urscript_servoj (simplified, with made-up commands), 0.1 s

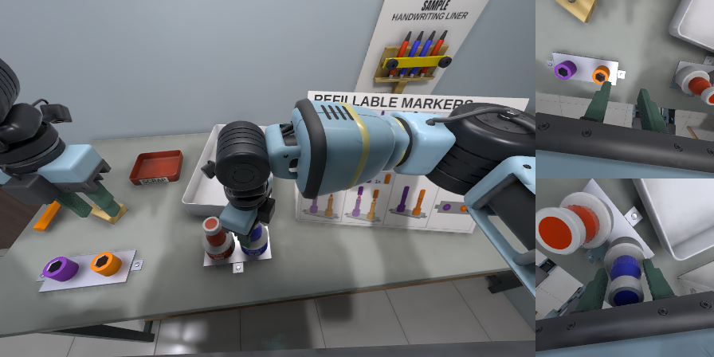R joints 120 11 -91 105 89 -89 -152, 412 25 857, 0 0 -100, 92 -40 0, 51. L joints 127 64 -80 126 -79 101 -117, 408 283 955, 0 0 -100, 0 -100 0, 39. Torso joints 346. Base. Camera 213 -2 1244, 66 -2 -75, -3 -100 0
right: servoj([2.0993, 0.1849, -1.5910, 1.8380, 1.5459, -1.5521, -2.6453])
right: rq_move(137)
left: servoj([2.2215, 1.1141, -1.4017, 2.1938, -1.3744, 1.7584, -2.0392])
left: rq_move(166)
set_torso([0.346])
set_base([0.000, 0.000, 0.0000])

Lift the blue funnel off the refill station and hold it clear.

right: servoj([2.0858, 0.1845, -1.5771, 1.8374, 1.5360, -1.5674, -2.1920])
set_base([0.000, 0.000, -0.0001])
